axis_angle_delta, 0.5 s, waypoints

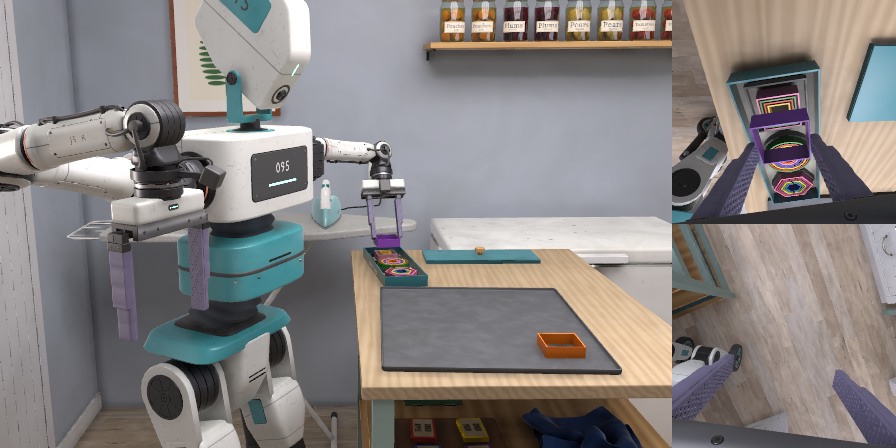R 308 -522 1096, 0 0 -100, 0 -100 0, 128. L 67 660 946, 28 -36 -89, 79 61 0, 67. Base. Camera 975 -1213 1418, -49 85 -21, 87 50 -1

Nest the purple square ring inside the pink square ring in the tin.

right position: 0.0 0.0 0.0
left position: -0.6 0.8 -1.3; rotation: 0.24 0.97 0.10 0.5; gripper: 6.3
base: 0.0 0.0 0.0
